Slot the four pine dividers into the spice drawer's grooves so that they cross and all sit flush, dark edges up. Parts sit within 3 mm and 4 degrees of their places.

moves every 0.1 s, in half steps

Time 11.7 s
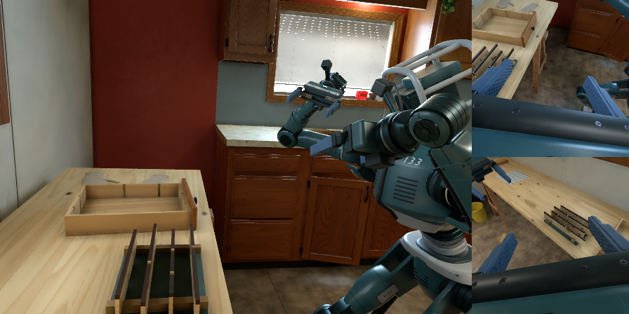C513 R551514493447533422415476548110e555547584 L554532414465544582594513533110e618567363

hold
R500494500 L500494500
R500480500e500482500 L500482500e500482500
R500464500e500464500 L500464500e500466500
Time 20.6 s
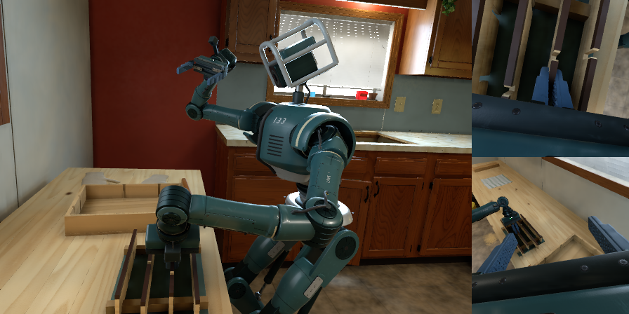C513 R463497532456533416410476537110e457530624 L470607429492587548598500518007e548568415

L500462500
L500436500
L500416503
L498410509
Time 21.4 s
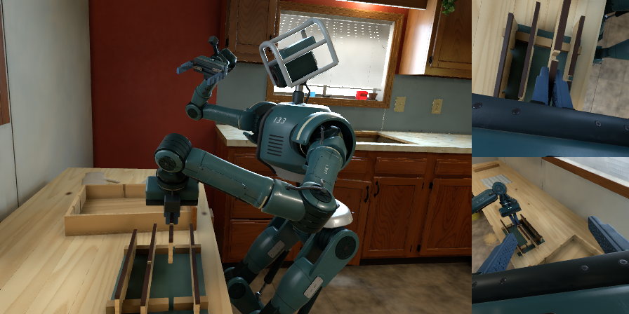C513 R463497532456533416410476537110e457530624 L467583440491588548598500518007e542560414

L468500602501496498500
L468500604
L468500604
L469500603502498501500
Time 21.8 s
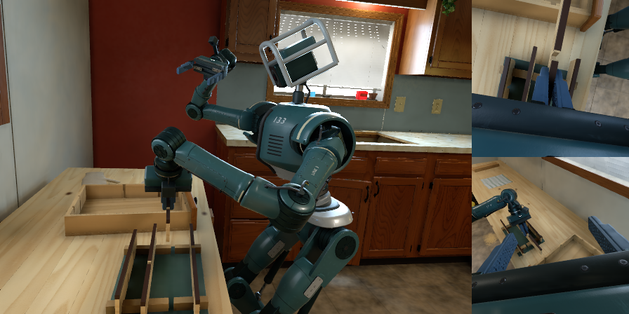C513 R463497532456533416410476537110e457530624 L460583462491587548598499520007e532563419

L469500603502496501500
L471500601500496500500
L469500603
L470500606499498502500
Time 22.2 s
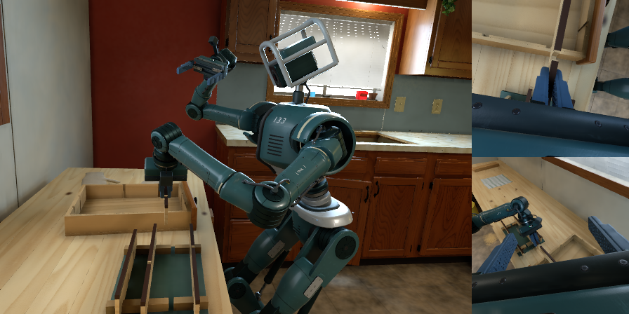C513 R463497532456533416410476537110e457530624 L453583485490587548597499522007e520564428

L469500603499496502500
L471500601502496501500
L469500603
L468500602500498500500
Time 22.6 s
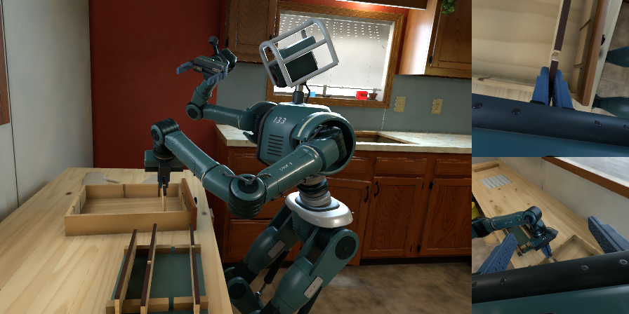C513 R463497532456533416410476537110e457530624 L447583507489587547597500524007e509564440

L470504599500496500500
L473512596
L477518575
L484520552
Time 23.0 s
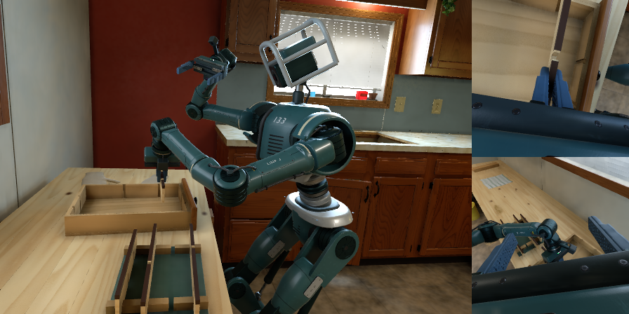C513 R463497532456533416410476537110e457530624 L441586527488587547597499526007e500563454

L492516525
L498508509
hold
hold
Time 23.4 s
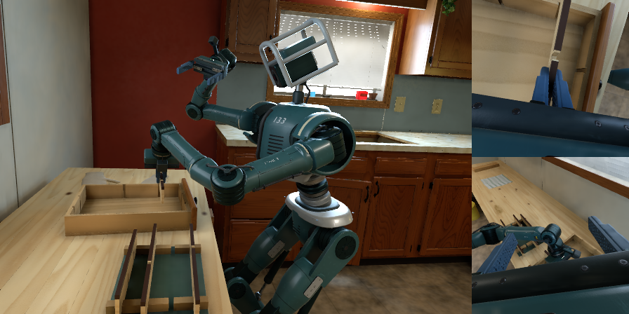C513 R463497532456533416410476537110e457530624 L440588530488587547597500526007e499563456

L500500500
hold
L500508500
L500518500500498500500
L500526500e507520501
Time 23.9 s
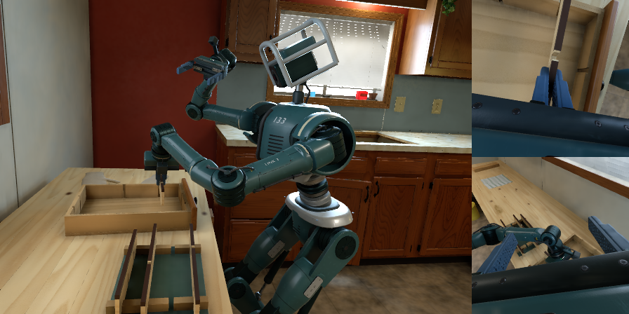C513 R463497532456533416410476537110e457530624 L440590530487587547596500527007e499564456

L502530501
L502528501
L500528500
L501534498
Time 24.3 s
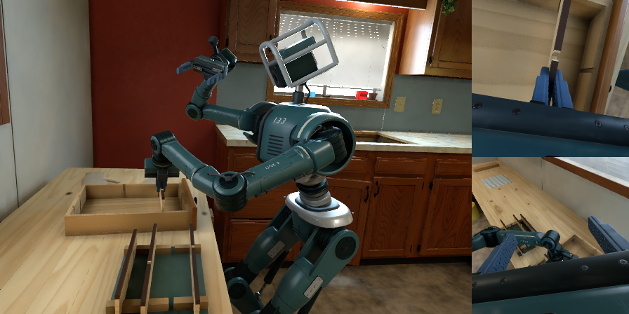C513 R463497532456533416410476537110e457530624 L440597530487587547596499527007e501568457

L500542500
L498546499
L498544499
L500534500
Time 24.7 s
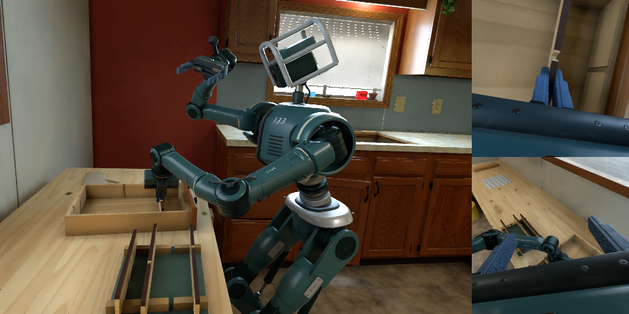C513 R463497532456533416410476537110e457530624 L440606530488587547596499527007e503572457

L500522500
L500510500
hold
hold
L500502500500500500529
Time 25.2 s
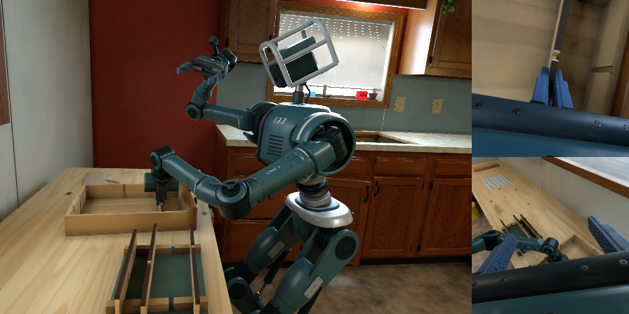C513 R463497532456533416410476537110e457530624 L440608530487587547596500527007e503573457

hold
hold
hold
hold
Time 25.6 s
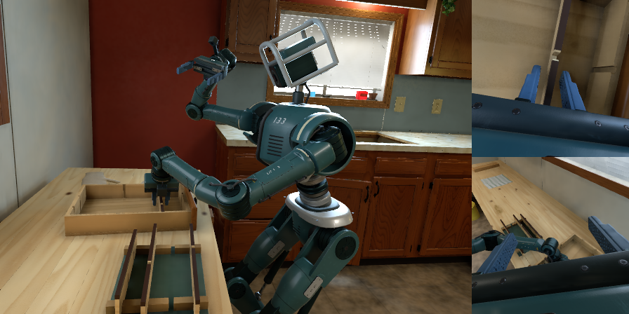C513 R463497532456533416410476537110e457530624 L440608530487587547596500527035e503573457

hold
L500492500
L500476500
L501452498
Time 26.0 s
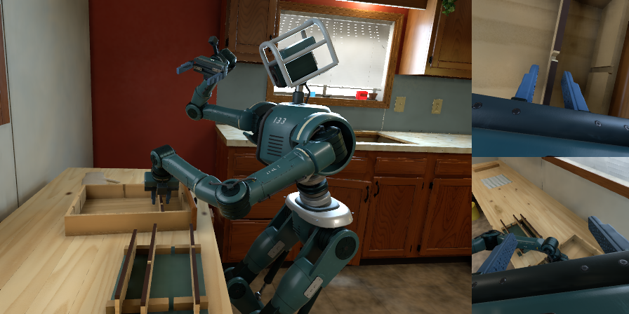C513 R463497532456533416410476537110e457530624 L440607530487587547596500527036e503573457

L504426493
L511426475
L522446450500502500500
L531472427e531500442
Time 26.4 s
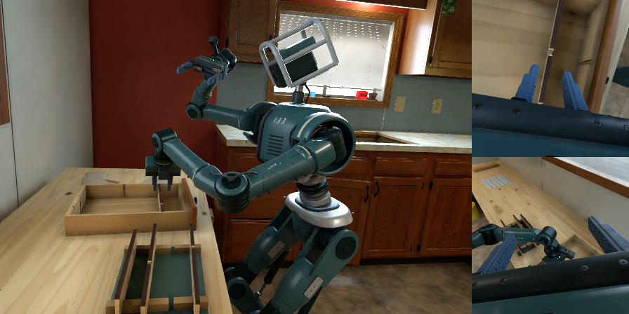C513 R463497532456533416410476537110e457530624 L442592525487587547596500526036e503567451

L537488411500504500500e546510434
L542498402
L544498400501504498500
L544498400
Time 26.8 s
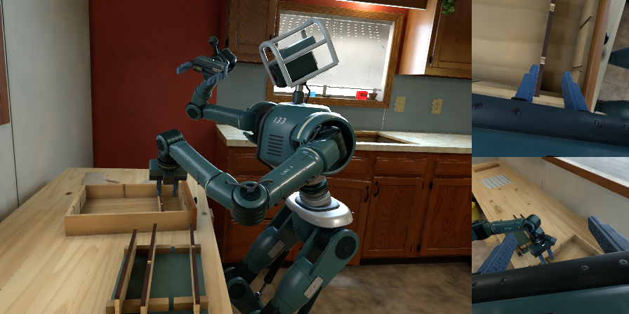C513 R463497532456533416410476537110e457530624 L451590504488587548597500524036e514568436

L544500400500504500500
L542500402498504499500
L542498402
L542498402501504498500
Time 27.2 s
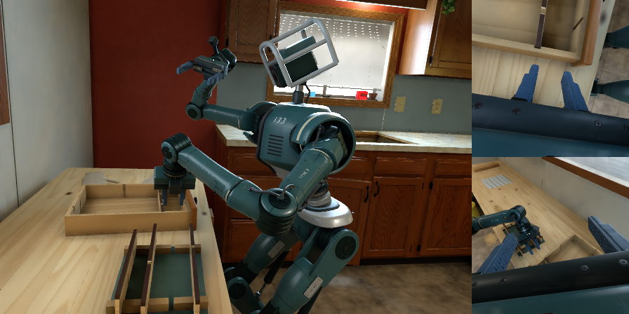C513 R463497532456533416410476537110e457530624 L460590483489587548597500522036e528567424

L543498397
L544498400500504500500
L542498402
L542500402498502499500
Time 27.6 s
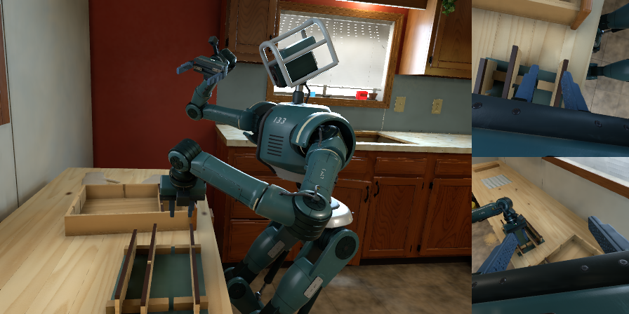C513 R463497532456533416410476537110e457530624 L470589462490587549598500520036e544564415

L542500402498504499500
L541504403
L540514408
L532522422
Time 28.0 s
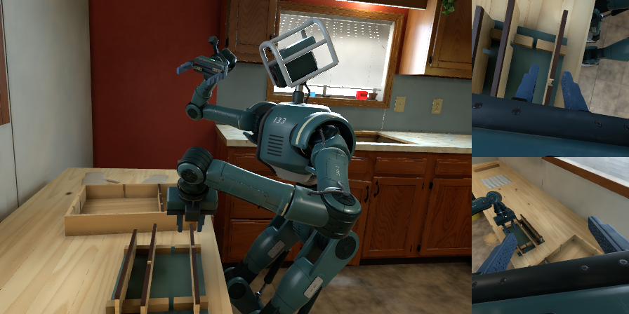C513 R463497532456533416410476537110e457530624 L479591441491587548598500518036e556560411

L522522447
L512516474
L505506488
hold
